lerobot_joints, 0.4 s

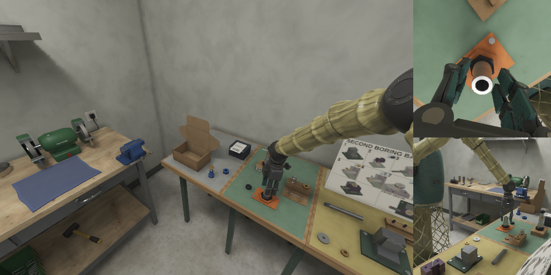R joints 123 -14 26 84 -22 -42 100, 770 139 81, 0 0 -100, -84 -54 0, 49. Torso joints 733. Camera 123 53 725, 69 51 -52, 59 -81 0
{"j1.pos": 123.4, "j2.pos": -13.8, "j3.pos": 25.9, "j4.pos": 84.1, "j5.pos": -22.0, "j6.pos": -41.5, "j7.pos": 99.5, "grip.pos": 43, "t1.pos": 733.1}

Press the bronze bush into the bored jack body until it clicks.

{"j1.pos": 124.2, "j2.pos": -13.5, "j3.pos": 26.4, "j4.pos": 84.3, "j5.pos": -22.0, "j6.pos": -42.2, "j7.pos": 98.7, "grip.pos": 43, "t1.pos": 733.2}
